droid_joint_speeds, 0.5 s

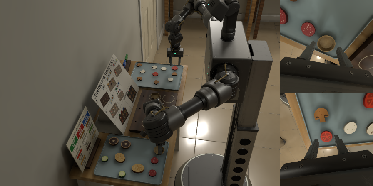R joints 92 76 -122 128 -66 -17 -132, 309 -449 46, 0 0 -100, 100 0 0, 47. L joints 89 46 -119 130 -67 -19 0, 366 298 44, 0 0 -100, 17 -99 0, 63. Torso joints 857. Base. Camera 275 1379 1346, 12 -75 -65, -99 -12 -5

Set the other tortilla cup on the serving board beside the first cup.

[0.00, 0.00, 0.00, 0.00, 0.00, 0.00, 0.00, 0.57, -0.10, -0.01, -0.01, -0.10, 0.06, -0.06, -0.09, 0.42, 0.000, 0.000, 0.000, 0.000]
